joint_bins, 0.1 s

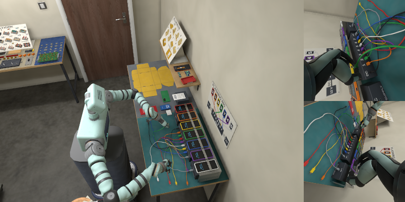R joints 53 81 -48 110 99 -44 -38, 531 -266 225, 56 -11 -82, 20 98 0, 11, tips 15 23 91, 14 56 92, 6 37 63. L joints 47 46 -47 114 47 -83 27, 535 146 150, 48 38 -79, -61 79 0, 2, tips 16 -29 90, 15 -49 92, 5 -38 52. Torso joints 281. Base. Camera 446 -914 1635, -2 67 -75, 100 -1 -3

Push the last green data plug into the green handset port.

128 128 128 128 128 128 128 33 128 128 128 128 128 128 128 128 128 135 123 125 119 131 141 112 0 128 128 128 128 128 128 128 128 128 128 128 128 128
